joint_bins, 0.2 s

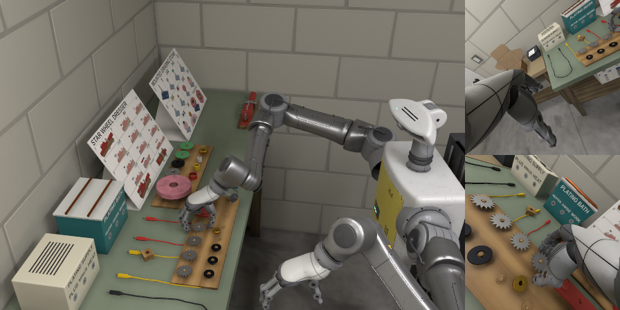R joints 91 48 -90 109 54 -67 87, 701 -61 27, 2 0 -100, 100 9 2, 55, tips 13 15 134, 26 86 136, 7 87 136, -11 44 72. L joints 18 89 21 138 89 -93 52, 461 403 201, 0 0 -100, -100 0 0, 104, tips 9 10 133, 25 -112 135, 7 -113 135, -11 -113 131. Torso joints 615. Base. Camera 610 1180 1083, -1 -85 -53, -100 2 0

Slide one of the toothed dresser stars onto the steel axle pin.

129 128 128 128 129 128 128 136 128 128 127 128 128 128 128 128 128 128 128 128 128 128 128 128 128 128 128 255 128 128 128 128 128 128 128 128 128 128 128 128 128 128 128 128
